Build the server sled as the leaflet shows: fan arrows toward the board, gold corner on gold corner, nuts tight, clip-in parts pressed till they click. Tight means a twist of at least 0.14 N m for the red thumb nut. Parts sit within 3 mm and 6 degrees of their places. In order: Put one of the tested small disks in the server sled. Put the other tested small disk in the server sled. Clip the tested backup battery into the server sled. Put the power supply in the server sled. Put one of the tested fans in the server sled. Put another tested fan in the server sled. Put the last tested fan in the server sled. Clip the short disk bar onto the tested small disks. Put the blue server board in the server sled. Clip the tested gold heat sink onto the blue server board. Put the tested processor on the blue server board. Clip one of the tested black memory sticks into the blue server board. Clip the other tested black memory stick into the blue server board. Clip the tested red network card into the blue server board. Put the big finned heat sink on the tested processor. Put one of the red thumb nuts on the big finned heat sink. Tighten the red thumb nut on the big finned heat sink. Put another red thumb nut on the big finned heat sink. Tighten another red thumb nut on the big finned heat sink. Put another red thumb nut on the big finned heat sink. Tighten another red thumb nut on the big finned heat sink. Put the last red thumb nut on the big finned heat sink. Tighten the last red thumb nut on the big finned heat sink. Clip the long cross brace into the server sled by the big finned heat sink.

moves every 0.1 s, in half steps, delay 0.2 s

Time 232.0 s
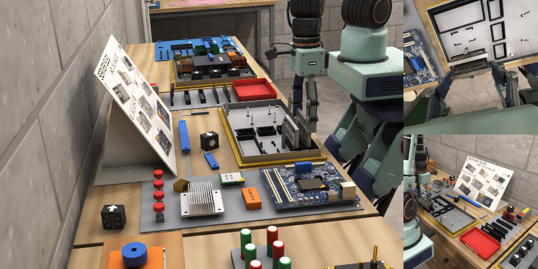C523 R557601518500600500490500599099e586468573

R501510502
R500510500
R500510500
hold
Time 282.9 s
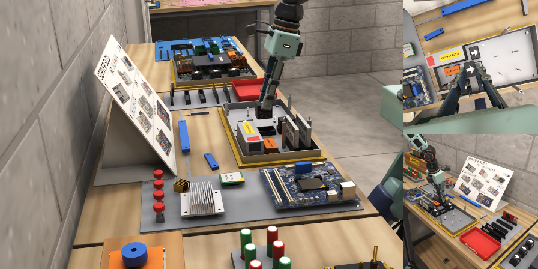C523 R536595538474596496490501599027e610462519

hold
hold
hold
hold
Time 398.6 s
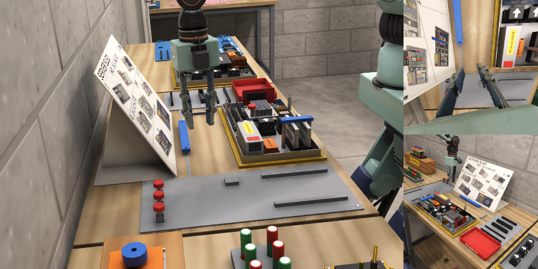C523 R491590498501600500593499537037e569482509

R440518404499454503500
R443530412498460501500
R450542422498464501500
R466546447499474503500
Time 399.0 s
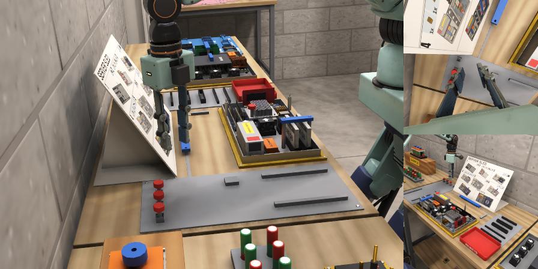C523 R478592476501600500572499569037e558497502

R481542473497484503500
R493524490
hold
hold
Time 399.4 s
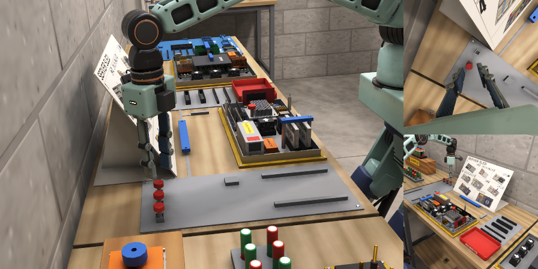C523 R471601465501600500557499582037e550513497

R498498501500500500500
hold
hold
R501508502
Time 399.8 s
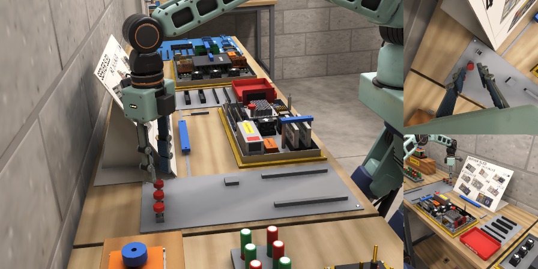C523 R470602464500600499556501583037e549513497

R500516500501500502500
R500520500
R500518500
R500514500
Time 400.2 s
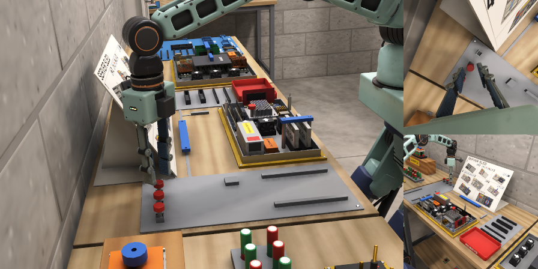C523 R470604464500600500556500583037e549514497

R500510500
hold
hold
R500500500500500500476
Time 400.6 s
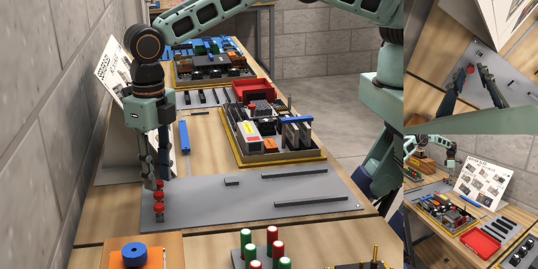C523 R470607464499600500556500583037e549515497

hold
hold
hold
hold
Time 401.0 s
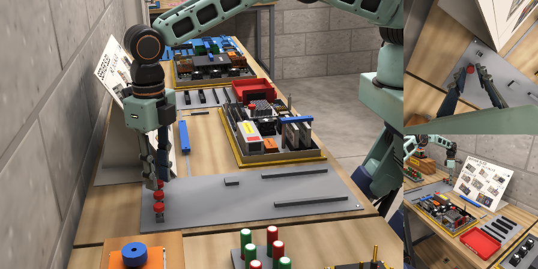C523 R470607464500600500556500583031e549515497

hold
R500500500500500500492
hold
hold
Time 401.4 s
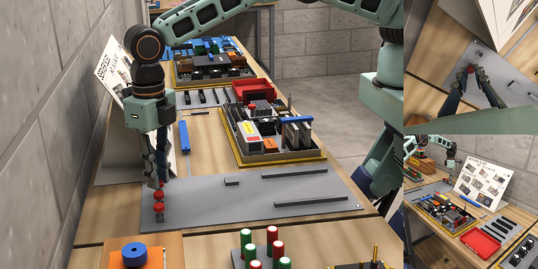C523 R470607464500600500556500583020e549515497

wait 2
R500488500
R501472502500498500500
R508454512500492500500
R516442526500482500500
R535444554499468498500
R553454579501458497500
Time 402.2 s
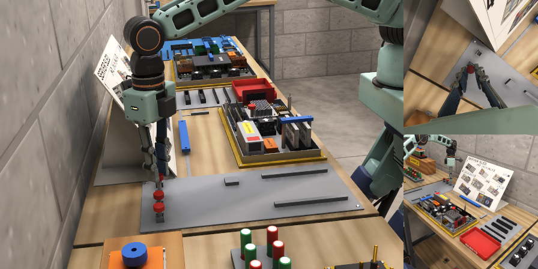C523 R471602465499600500554501584020e550511498

R564468594499450498500
R566478600502444499500
R566488600501442497500
R566492600501438497500
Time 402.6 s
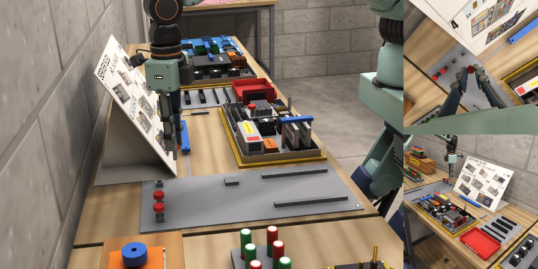C523 R480592481499600499526501596020e559492508

R567496601501436497500
R569498601502434499500
R569498601502432499500
R566496600501432497500
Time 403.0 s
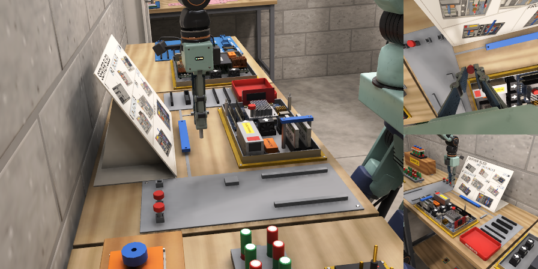C523 R493590500499600499486501599020e570477522

R565494600501432497500
R566492600501432497500
R566492600502432499500
R567490601502432499500
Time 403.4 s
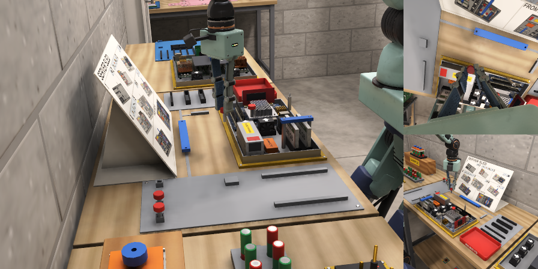C523 R509589525499600499435500576020e582469534

R566492600501436497500
R565496600501438497500
R565502600502440499500
R564510599500444500500
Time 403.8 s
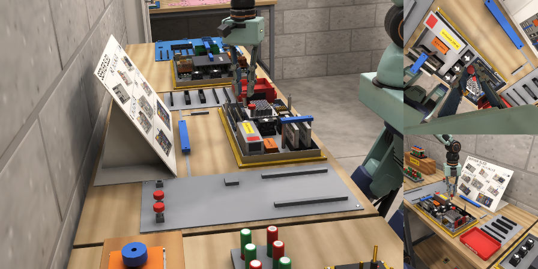C523 R524587547500600499407500536020e594464541

R561524593502450499500
R554536581502456499500
R537542554502468499500
R519542527502480499500
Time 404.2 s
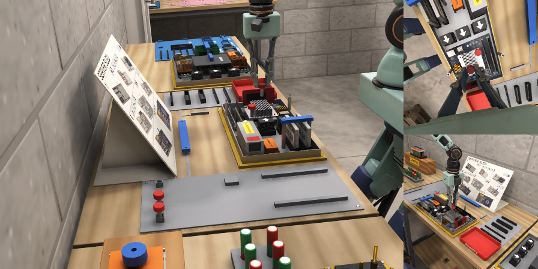C523 R537590568500600499400499495020e600463546

R505526511502490499500
hold
hold
R499500498
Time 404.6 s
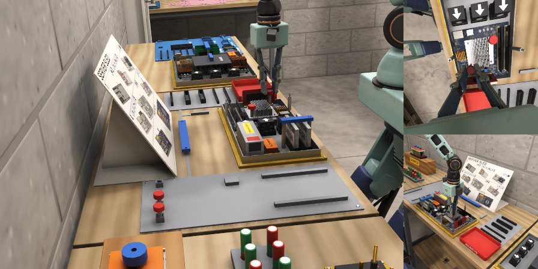C523 R542598576500600499402500478020e598464550

hold
hold
R499506498
R499512498
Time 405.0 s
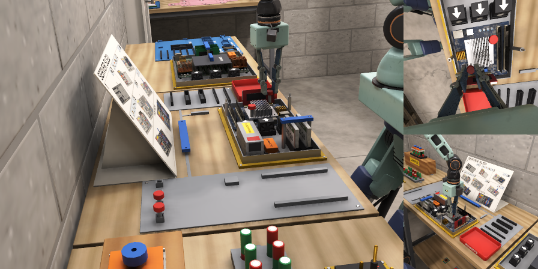C523 R542598576500600500402500478020e597464550

R498512501
R500508500
R500508500
R500508500
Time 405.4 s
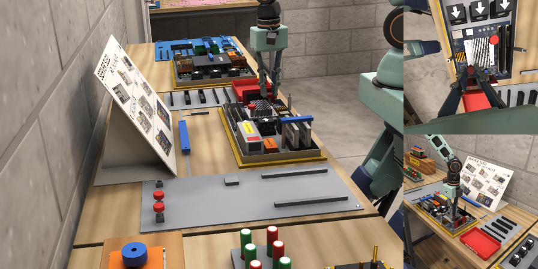C523 R542600576500600499402500478020e596465551

R500506500
hold
R500504500498500501500
hold
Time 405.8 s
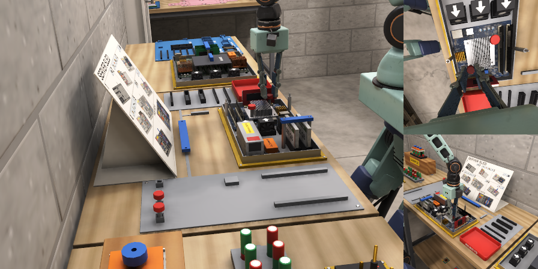C523 R542601576500600500402500478020e595465551

hold
R499504498500548500500
R497504499500596500500
R497504499500614500500
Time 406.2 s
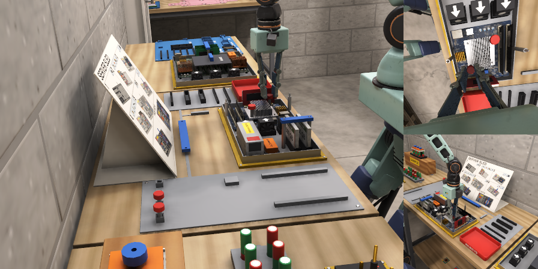C523 R542601576500600499402500483020e595465551

R500504500500618500500
R500504500500618500500
R497504499499618498500
R497504499499618498500
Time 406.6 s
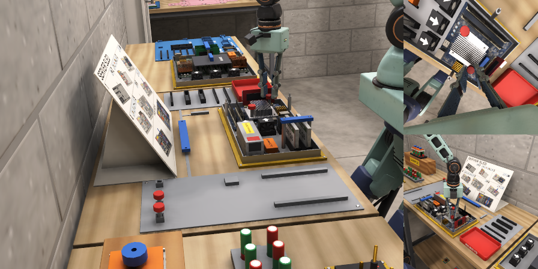C523 R542601576499600499422500562020e594465549

R499504498500618500500
R500504500500618500500
R500504500499618498500
R499502498499618498500e484504479
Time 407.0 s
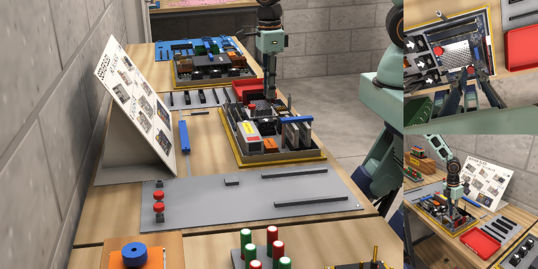C523 R542601576499600500498500600020e593465546

R499502498499616498500
R499502498500618500500
R499502498500618500500
R499502498500618500500
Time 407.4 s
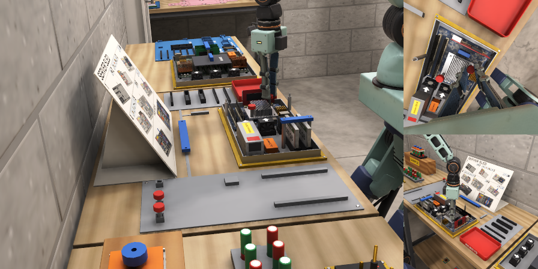C523 R542601576500600500575500566020e590466541

R499502498500618500500
R499502498500618500500
R499502498500618500500
R499502498500616500500
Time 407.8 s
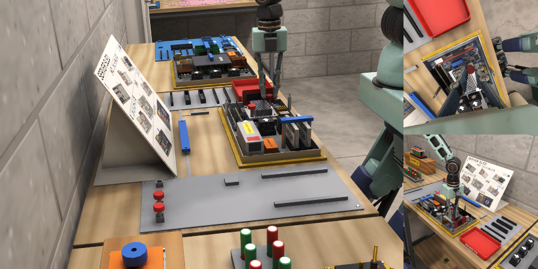C523 R542601576500600500599500484020e588466537

R497502499499616498500
R497502499499616498500e474514466
R499502498500618500500
R499502498500620500500
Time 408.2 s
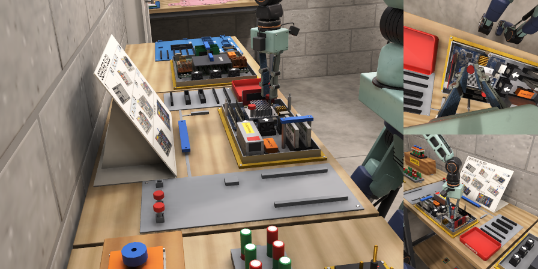C523 R542601577500600500552500415020e585468532

R497502499500618500500
R497502499499616498500
R497502499499610498500
R497502499500568500500
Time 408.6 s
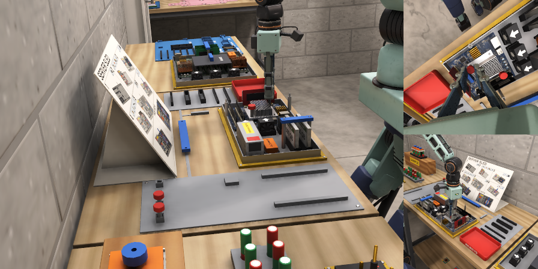C523 R542601576499600500467500406020e580471524

hold
R498502501500504500500
hold
R500500500
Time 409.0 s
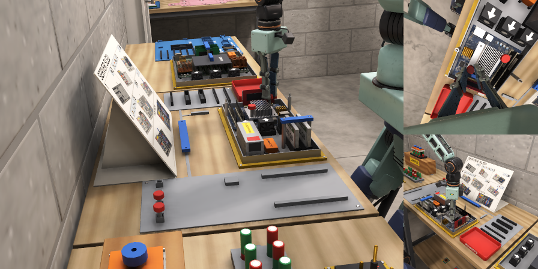C523 R542601576500600499432499427020e576474519

hold
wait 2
R500502500500450500510
R500502500500402500509
R498502501501386502500
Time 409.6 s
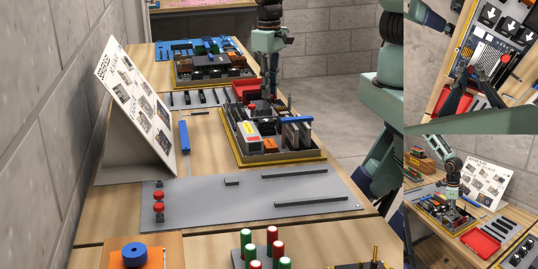C523 R542601576500600500435499424021e576474518

R498500501501384502500
R500498500500384500500
R500498500500384500500
R500500500500384500500
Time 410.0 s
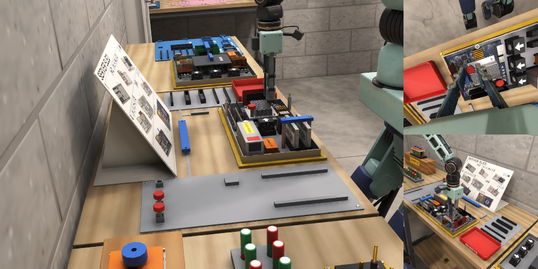C523 R542601576500600500515500401030e581470527

R500500500498384501500
R500500500498384501500
R500500500500384500500
R499500498501384502500
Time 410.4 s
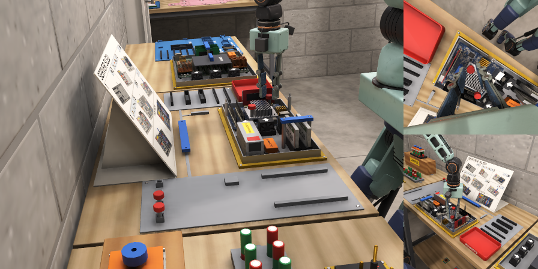C523 R542601576500600499579500439030e585468534

R500500500501384502500
R500500500500384500500
R500500500500384500500
R500500500500384500500
